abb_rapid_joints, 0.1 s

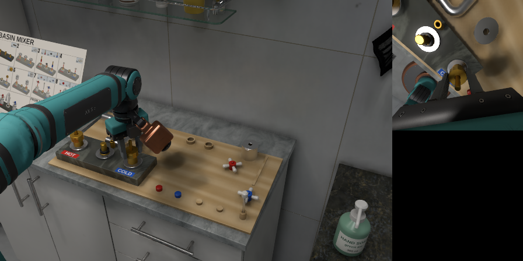R joints 8 -12 114 0 77 126, 528 -63 84, 0 0 -100, 73 -68 0, 39. Base. Camera -285 -425 779, 80 17 -58, 20 -98 -1
MoveAbsJ [7.7,-11.7,114.0,0.0,77.4,125.5], vmax, fine, tool0;
g_MoveTo 38.8;
Set_base [0.0,0.0,0.0];

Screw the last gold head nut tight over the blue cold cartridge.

MoveAbsJ [7.5,-11.7,114.2,-0.1,77.3,155.2], vmax, fine, tool0;
g_MoveTo 28.8;
Set_base [-0.1,-0.3,0.0];
